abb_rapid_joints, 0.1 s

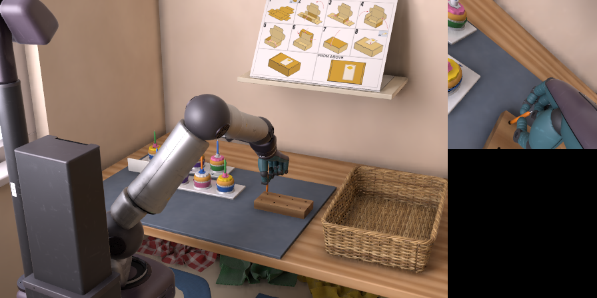R joints 59 37 57 95 -36 29 5, 601 -128 68, 0 0 -100, 100 6 0, 0, tips 17 37 106, 19 54 108, 6 44 68, -10 41 61, -21 40 55. Torso joints 521. Camera -892 -821 830, 81 46 -37, 49 -87 -2
MoveAbsJ [59.4,37.3,56.7,94.8,-36.5,29.5,4.7], vmax, fine, tool0;
g_MoveTo 0.0;
Set_thumb [17.1,36.5,106.1];
Set_index [19.0,54.1,108.1];
Set_middle [6.4,43.9,68.5];
Set_ring [-9.8,40.9,61.2];
Set_little [-21.3,40.3,55.2];
Set_torso [521.2];

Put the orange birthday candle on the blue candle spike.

MoveAbsJ [56.2,33.9,58.4,92.4,-34.9,33.7,8.0], vmax, fine, tool0;
g_MoveTo 0.6;
Set_thumb [17.3,38.7,105.2];
Set_index [19.1,52.3,106.9];
Set_middle [6.3,43.9,68.9];
Set_ring [-9.9,41.0,61.3];
Set_little [-20.9,40.0,55.5];
